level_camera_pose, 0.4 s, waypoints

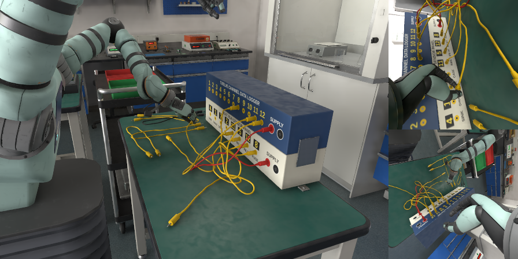R 54 6 694, 56 80 -21, -31 43 85, 9, tips 13 24 104, 13 54 105, 5 37 63. L -13 388 987, 35 76 54, -85 2 53, 2, tips 13 -30 104, 13 -51 106, 6 -38 53. Base. Camera 458, 0 39 92, 100 1 0
R513502423556580479469543585009t500500500i500500500m500500500 L497597497535576554415502553002t500500500i500500500m500500500 B500500500

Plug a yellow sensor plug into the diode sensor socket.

Ri499501500 L500596497550576541433504574000t501493497i501508497m500500499
